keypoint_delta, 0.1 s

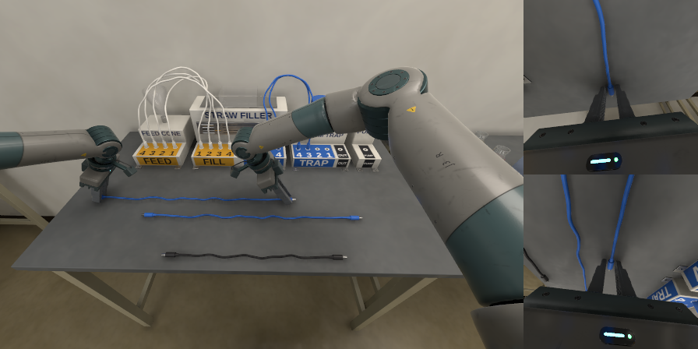R 89 553 469, 50 87 -1, 2 0 100, 21. L -563 553 480, -50 87 1, -1 1 -100, 22. Base. Camera 570, 0 69 73, 100 0 0

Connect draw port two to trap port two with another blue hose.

R500502500501499517500499483 L500502500501500518500501481 B500500500
